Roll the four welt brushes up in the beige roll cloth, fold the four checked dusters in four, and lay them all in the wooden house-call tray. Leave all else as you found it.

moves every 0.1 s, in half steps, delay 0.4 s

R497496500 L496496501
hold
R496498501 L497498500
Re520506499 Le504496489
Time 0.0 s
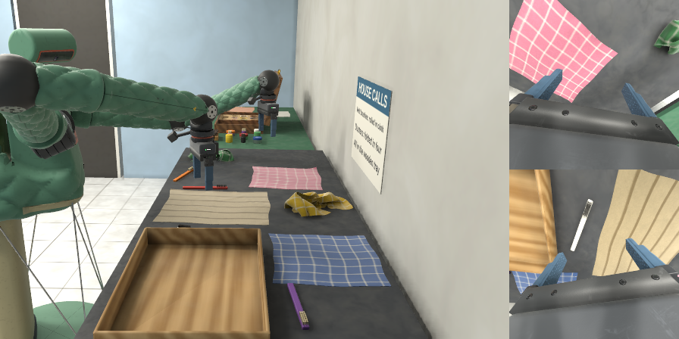C517 R462611572500600500461500592110e372529486 L512605724500600500461500592110e408600775

hold
Re523498499 Le503490492
Re524496500 Le502490490
R498496501e526490499 Le501486492
Re526492499 Le501488492
R497498500e526492499 L497498503e501486492
Re527490498 Le501482492
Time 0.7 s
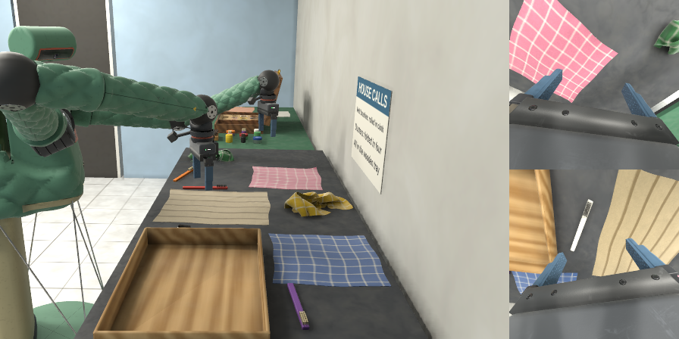C517 R462611572500600500461500592110e373526486 L512605723500600500461500592110e407598775

Re527488498 Le501480492
Re528488499 Le499482490
Re530492498 Le499482490
Re529492496 Le499478490
Re529492496 Le499478490
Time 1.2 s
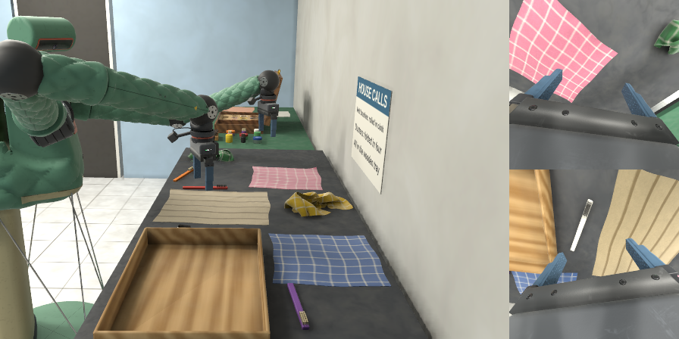C517 R462611572500600500461500592110e375519486 L513605724500600500461500592110e406595776

Re530492498 Le501480489
Re530494498 Le501478489
Re529496496 Le501478489
Re529498496 Le499478487
Re529498496 Le499476487
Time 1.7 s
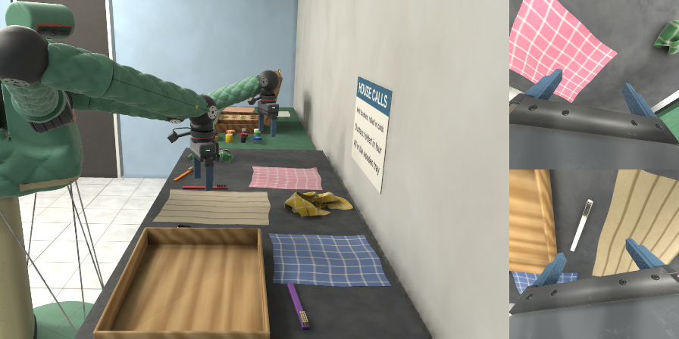C517 R462611572500600500461500592110e379513486 L512606724500600500461500592110e404590777

Re529498496 Le499474487
Re527500498 Le499474487
Re526502496 Le501476486
Re526504496 Le501474486
Re523508496 Le501478486
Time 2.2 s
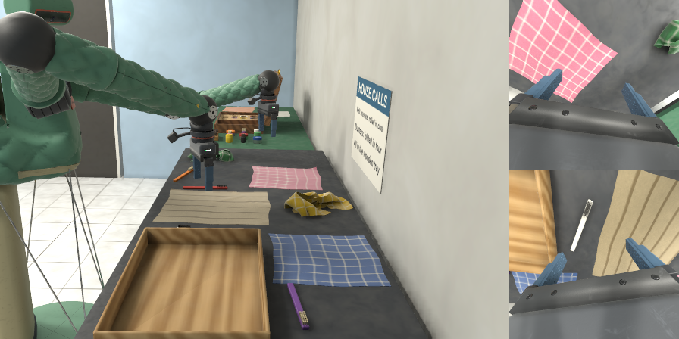C517 R462611572499600500461500592110e383506485 L513605724500600500461500592110e402584777

Re520512496 Le504480486
R496494501e516516497 L497496500e505484485
Re516516497 Le505484485
L496494501
Re514520498 Le507490486
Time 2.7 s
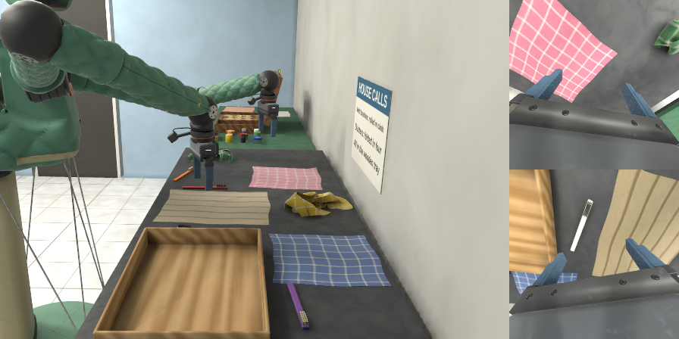C517 R462611572499600500461500592110e387502485 L512606724500600500461500592110e401579777

hold
hold
R497496500
hold
hold
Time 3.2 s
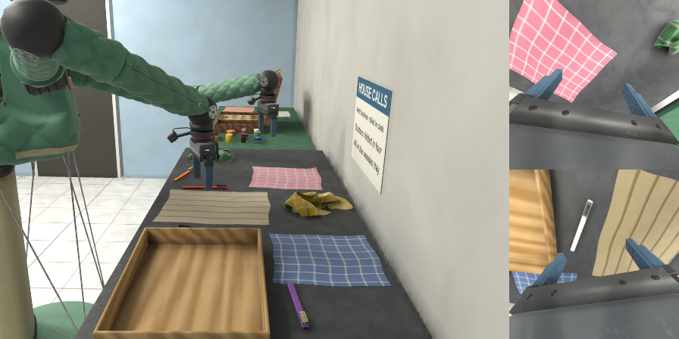C517 R462611572500600500461500592110e388501485 L512605724500600500461500592110e400577777

hold
B501498497
B503492489
B506484478
B509475467
B512468457
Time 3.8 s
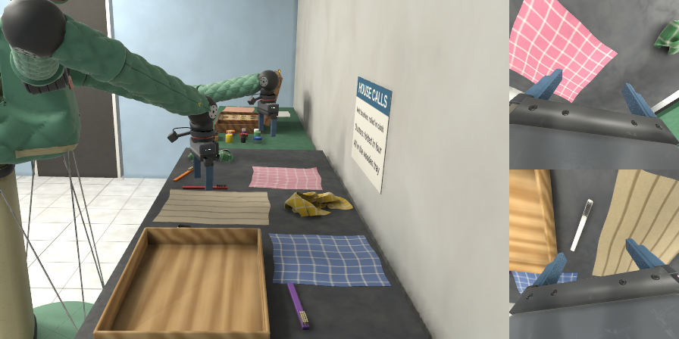C517 R462611572500600500461500592110e387501484 L512605723500600500461500592110e401577776

B514461448
B514457443
B514456442
B515456440
B515458442
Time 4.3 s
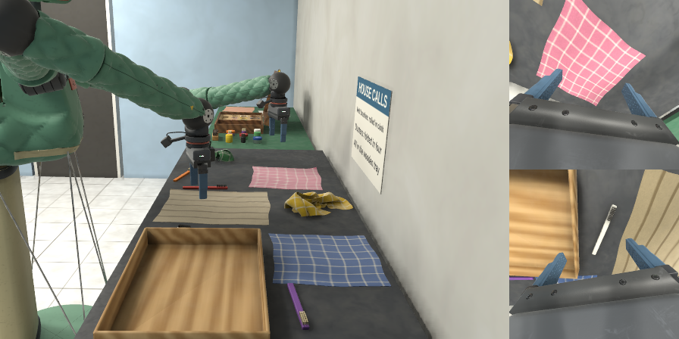C517 R460611545500600500472500596110e374500462 L527606689500600500471500596110e426577750

B513462448
B511468457
B509475466
B506484478
hold
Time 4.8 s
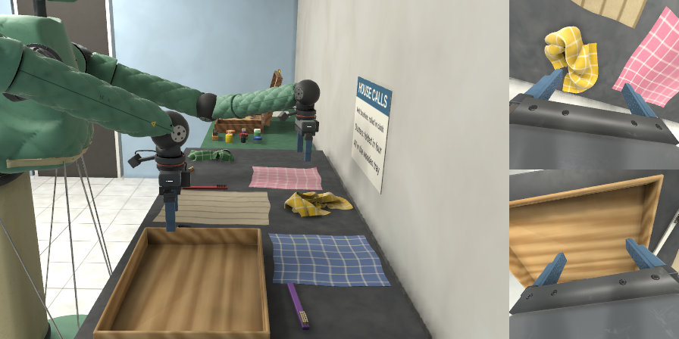C517 R448611495500600500492500600110e348500433 L544605622500600500491500600110e456577705

hold
hold
hold
hold
hold
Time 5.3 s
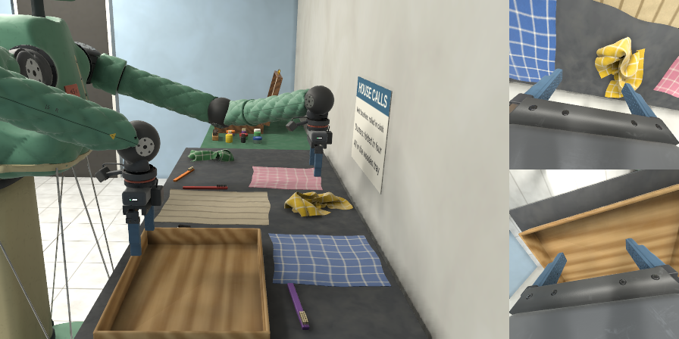C517 R440611475500600501500499600110e338500424 L547605594500600501500499600110e465577688

hold
hold
hold
hold
hold
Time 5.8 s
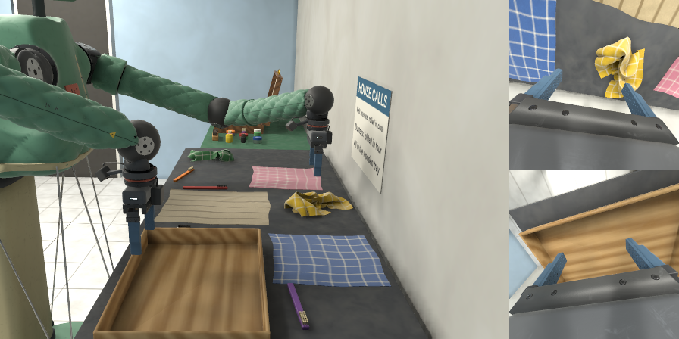C517 R441611474500600500501500600110e338500424 L547606593500600500500500600110e465577687

R507500499500494500496 L487500509500500500495
R517500498500488500491 L475502517500500500490
R525502502500484500500 L466506525e497502530
R531502502500482500490 L460506527500500500486e497492540
R537502500500478500500 L455506534e494498545
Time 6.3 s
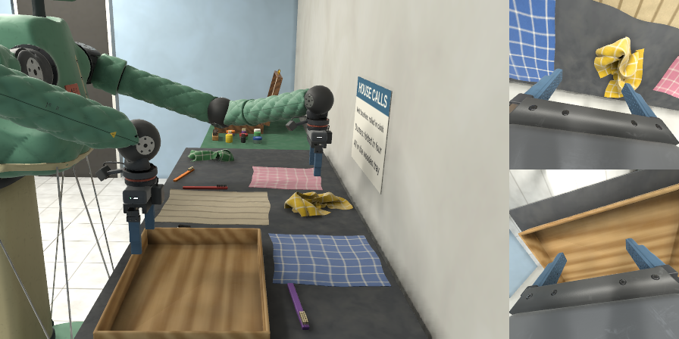C517 R441611475500600500500500600110e339501424 L547605594500600500500500600110e465577688

R541502499499474498496 L448508537498498501495e489504549
R547504499499472498500 L443510541e485510553
R550504499499470498495 L440510544500500500495e486500557
R552506499500468500500 L436514545500500500500e482506558
R554506498500466500496 L433512548500498500495e477510559
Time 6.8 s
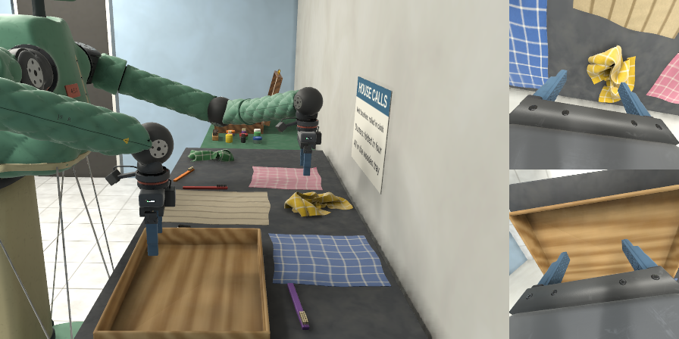C517 R449612475499600501483499599093e343517421 L537608601500600500500500600090e462578702

R560508498499464498500 L428514552e480492568
R561506500499464498496 L427514553500500503495e478488569
R564506500499462498500 L424516558e471502567
R564506500497462500495 L424518556498500501495
R567508498499460498500 L424516556498498501500
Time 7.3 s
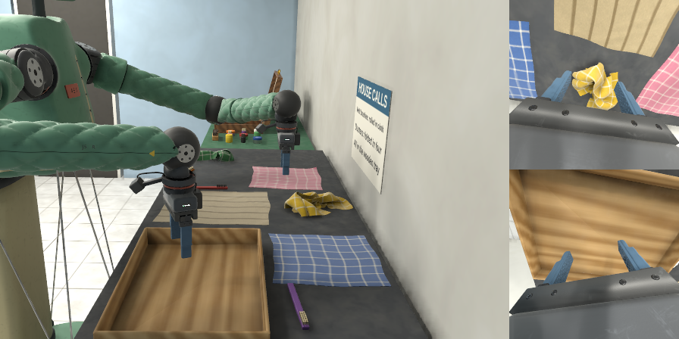C517 R463614474499600501456499590084e350551422 L521612612501600500499500600080e456579721

R568508499499460498496 L421516555500498500495
R567506498499460498500 L421516555
R567506498499460498495 L419516557501500502495
R567506498499462498500 L424516556500498503500
R565508499499462498496 L425516554498498501495e456506556
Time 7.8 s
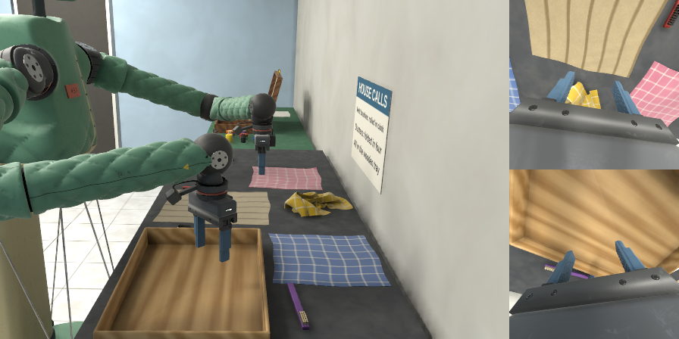C517 R481617473500600501428499569071e364573429 L502617626501600500498500600065e446582741

R562506499499464498500 L427516553
R560504498499464498496 L428516552500500500495
R557504498499466498500 L431514549
R555504500500466500495 L434514546501500502495
R550504499499470498500 L440512541
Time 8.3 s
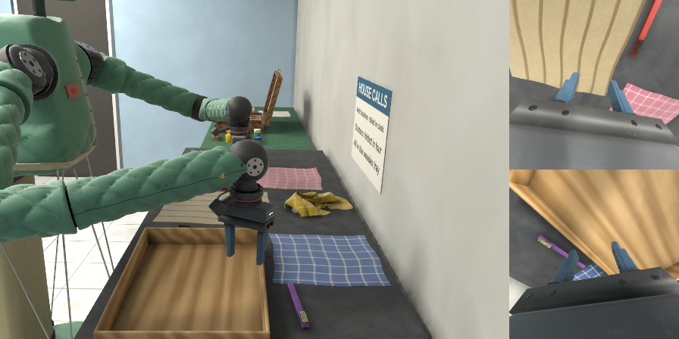C517 R499620472500600500408500539062e380582437 L482622640501600500497500600055e433584758

R547504499499472498496 L443512539500498503495
R541504499499476498500 L448510537
R537500500499478498495 L454508535500500500495
R531502499499480498500 L460508530
R527500500500484500496 L467506523500500500495
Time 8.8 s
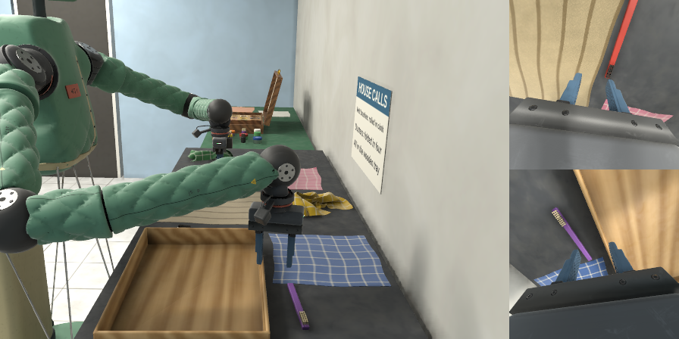C517 R514622472500600500401500511049e392585443 L466626652500600500497500600040e421584770

R520500501500488500500 L473504518
R514498501500490500500 L479502516
R506498500
hold
L498498501
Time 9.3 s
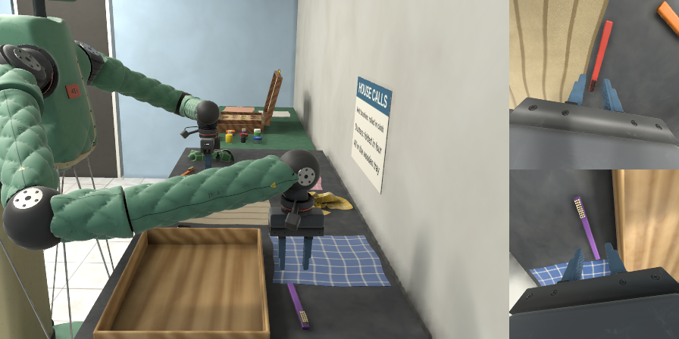C517 R523623471500600500400500492040e400585447 L455628659500600500497500600030e412583778

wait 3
R497494503 L497498503
R496492501 L495496504
R496492501
hold
R497496503 L498498501
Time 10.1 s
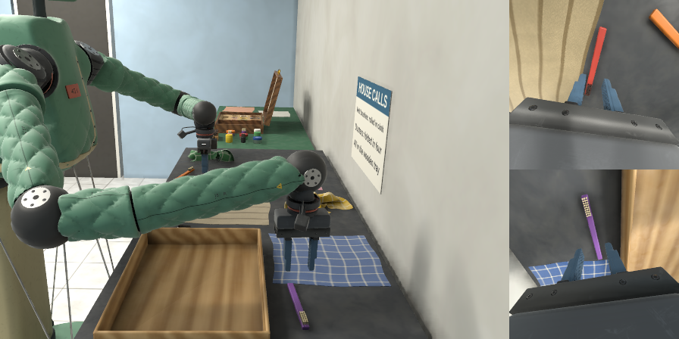C517 R525624471500600500401500489040e401585448 L454629660500600500496500600030e411583779

hold
R497498503499500498503 L498500501
R498510501 L498508501
R497522500 L497518500
R497536500 L497528500e500508494
R499544498500500500496 L497534500
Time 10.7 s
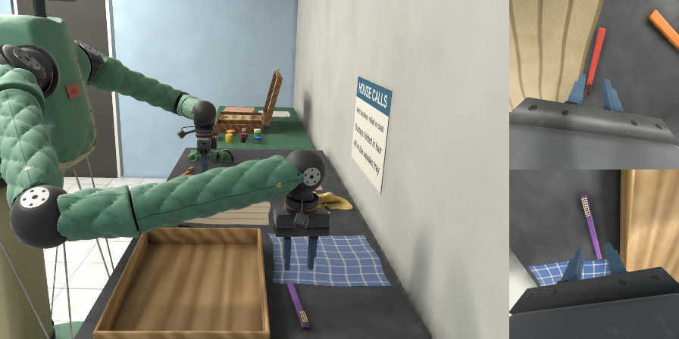C517 R524623471500600500401500489040e400585448 L454629661500600500496500600030e411583779

R499550498 L499538498499498498500
R500552500500500500496 L497542500500498500503
R499550498 L498538501
R498544501 L499534498499500498495
R498532501500498497500 L499526498
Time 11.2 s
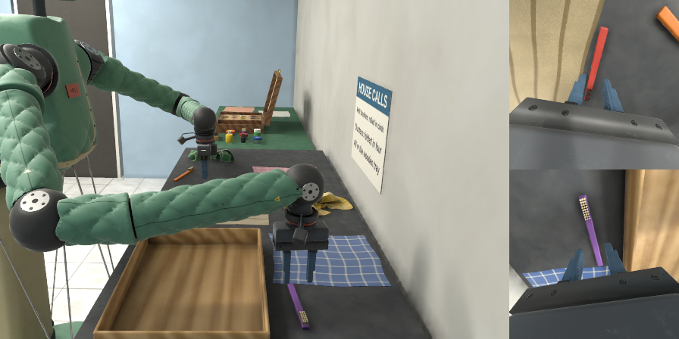C517 R524634470500600500401500489036e399588449 L453637660500600500496500600030e409586778

R498522501 L497518500
R497510500 L498508501
R497500500500500500503
hold
R498496501
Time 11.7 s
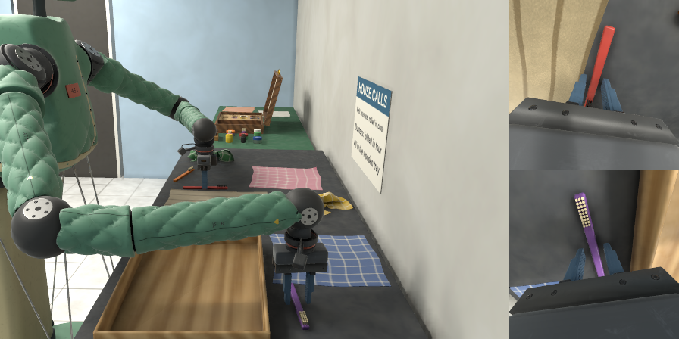C517 R525645470501600500401501488035e399592450 L454645660500600500496500600028e408589778

R497496503500500500496
hold
hold
R498496501
hold
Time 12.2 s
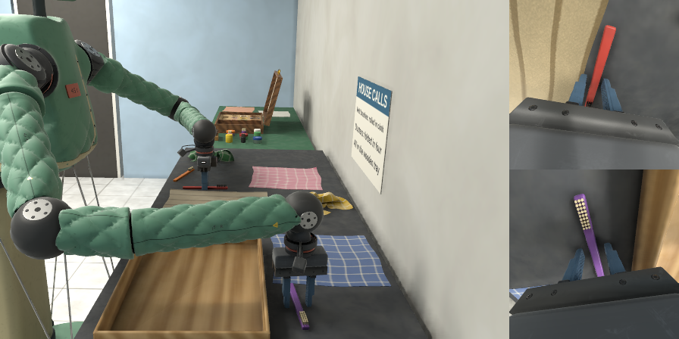C517 R525646470500600500401500488034e399592450 L454645660500600500496500600028e408589777

hold
R497496503497500500466 L497498503500500500472
hold
R498496501500500500500
L498498501
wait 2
R498476504 L500484500500502500500
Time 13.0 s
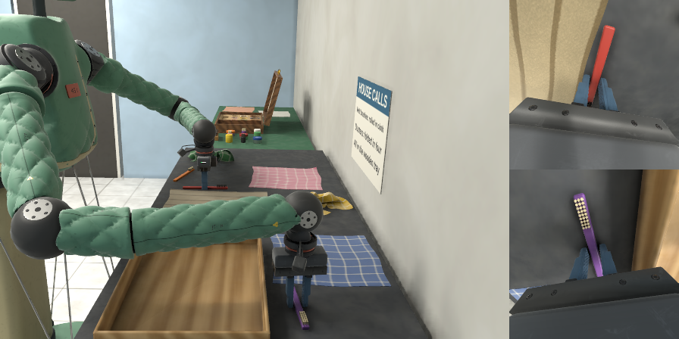C517 R524645470500600499401500488014e399592450 L453645660500600500496500600014e408589778

R497456505 L500472497500506500500
R498436507 L502460496500510500500
R498432510500502500500 L500456494500512500500
R498436513 L502460493500512500500
R496452511 L503472492500514500500
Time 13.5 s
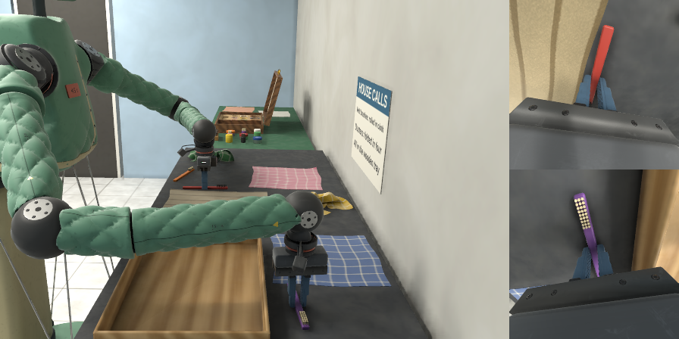C517 R525643470500600500401500488014e399591450 L454644659500600500497500600014e409589777

R498468513 L505484490500516500500
R498480513 L505494488500518500500e524496485
R496486517 L507498483500520500500
R494486518500502500500 L510498481500524500500
R494486521 L510498478500528500500
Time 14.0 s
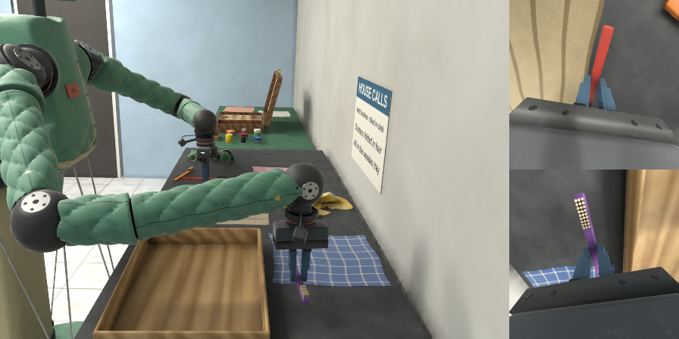C517 R524629472500600500401500489014e400587449 L455635657500600500508500600014e413586776

R494488524 L512498474500530500500
R494488524 L512498471499532498500
R493490525500502500500 L513498470499532498500
R492490528 L515498468500534500500
R489490530 L515500466500538500500
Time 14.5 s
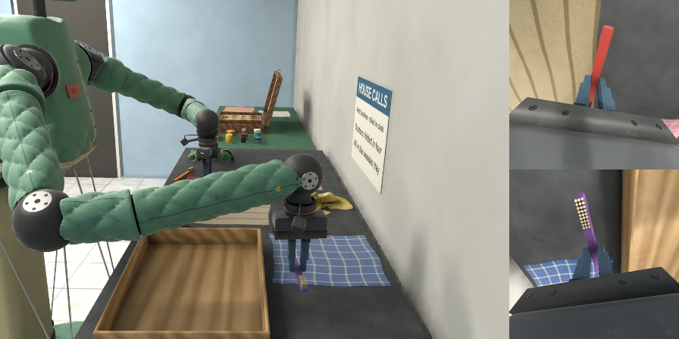C517 R524626476500600500400500490014e401587449 L458635652500600500529500596014e419586771

R489490530500502500500 L517500464500538500500
R489490533 L517498464499538498500
R490490535 L517498464500538500500
R489492533500502500500 L515498466500538500500e538492462
R487492537 L517498464499538498500
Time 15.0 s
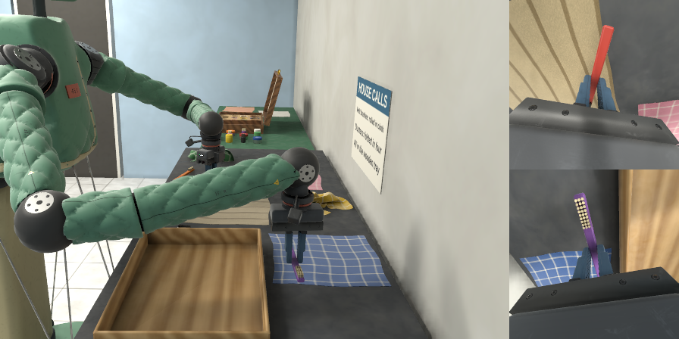C517 R522625483500600500400500491014e401588450 L462636643500600500558500582014e427586763

R487492537 L517500464499538498500
R486492539500502500500 L515500466500536500500
R486492539 L515500466500534500500
R486494539 L515500468499532498500
R486494542500502500500 L513498470499532498500
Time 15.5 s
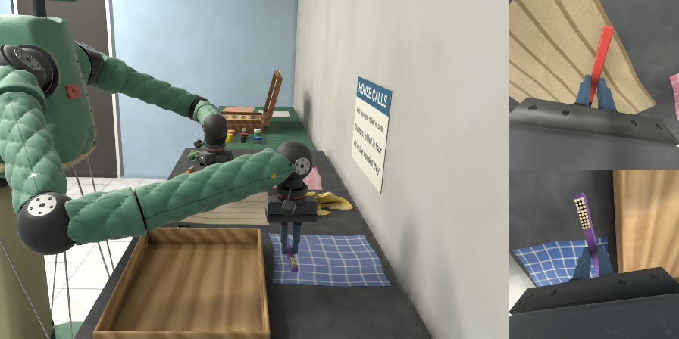C517 R520624492500600500400500493014e402590451 L467636633500600500582500557014e435585755

R484496543 L512498474500530500500
R484496543 L510500475500528500500
R484496543500502500500 L509502479500522500500
R484494546e516508515 L507500481499520498500
R484494546e517492507 L505500485499516498500
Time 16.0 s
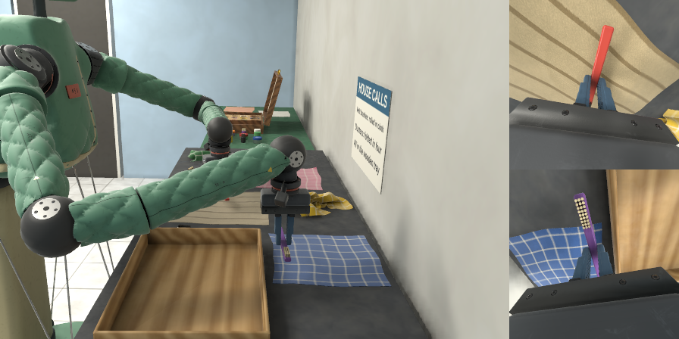C517 R517623502500600500400500494014e403592453 L471636624500600500595500530014e442583747

R483494544500502500500e518482503 L505500490500512500500
R480496547e515494508 L502502493500510500500
R475498554e514510517 L500506494500508500500
R469500564501502502500 L500510494500508500500
R467498569 L502512496500506500500
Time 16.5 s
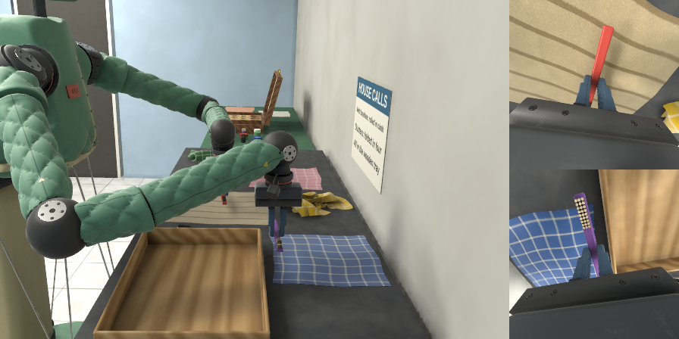C517 R513623513500600499400500495014e404591453 L474637619500600499599500512014e445583742

R464498574500502500500e519500513 L502514496499506498500
R461500574500502500500e521492509 L500516497499506498500
R461500568500504500500e519502513 L499516498
R466500561 L499514498502504499500
R474498549 L500510500
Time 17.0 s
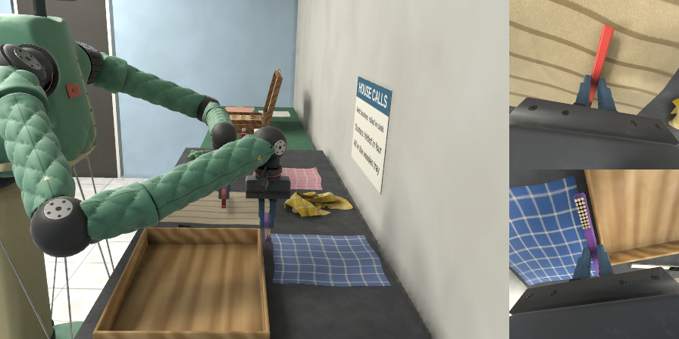C517 R507623528500600500400500497014e406593456 L475640617500600500600500505014e446584740

R481498535e515500511 L500506500500502500500
R487498519e511492504
hold
hold
hold
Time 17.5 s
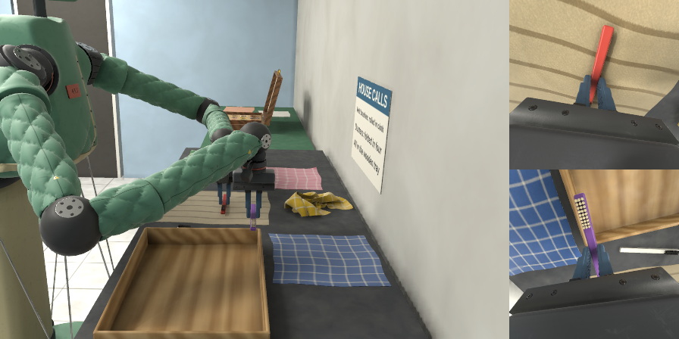C517 R498624543500600499400500499014e409593458 L475645617501600500600499501014e446585739

L498498501
hold
hold
R500498503
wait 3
L497498503500500500515
